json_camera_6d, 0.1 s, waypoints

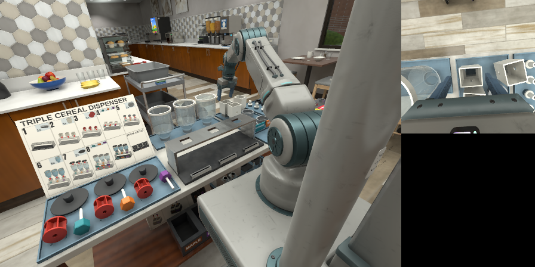R 148 -222 1095, -5 76 65, 84 -32 44, 80. Base. Camera 502, -7 -86 -50
{"arm": {"position": [0.148, -0.222, 1.095], "rotation": [-0.538, -0.564, 0.627, 0.842, -0.317, 0.437], "gripper": 0.080}, "base": [0.000, 0.000, 0.000]}

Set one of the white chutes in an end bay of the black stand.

{"arm": {"position": [0.155, -0.199, 1.115], "rotation": [-0.540, -0.559, 0.629, 0.840, -0.321, 0.437], "gripper": 0.080}, "base": [0.000, 0.000, 0.000]}
